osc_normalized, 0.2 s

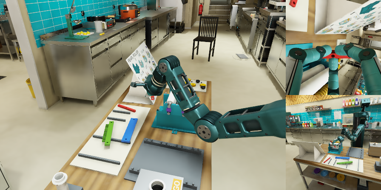R 387 -556 180, -4 -86 -51, -58 -39 71, 13, tips 0 -13 150, 11 6 150, -16 9 152. Base. Camera 554 308 603, -13 -88 -47, -99 16 -3

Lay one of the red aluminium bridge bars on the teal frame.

[-0.197, -0.074, 0.045, 0.148, -0.235, -0.403, 1.00, 0.000, 0.000, 0.000, 0.000, 0.000, 0.000, 0.000, 0.000, 0.000, 0.000, 0.000, 0.000]
